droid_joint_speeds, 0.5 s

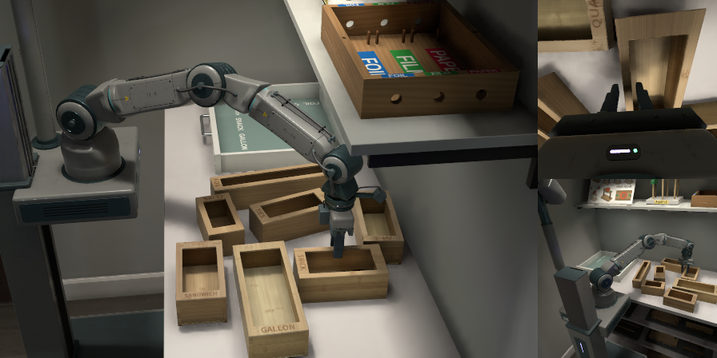R joints 25 64 -21 51 21 68 -41, 632 -387 74, 0 0 -100, -4 -100 0, 30. Torso joints 571. Base. Camera 311 -1648 1081, 11 84 -54, 99 -13 0

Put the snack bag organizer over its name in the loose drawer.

[0.00, 0.02, 0.01, -0.01, 0.00, -0.01, 0.00, 0.73, 0.000, 0.000, 0.000, 0.000]
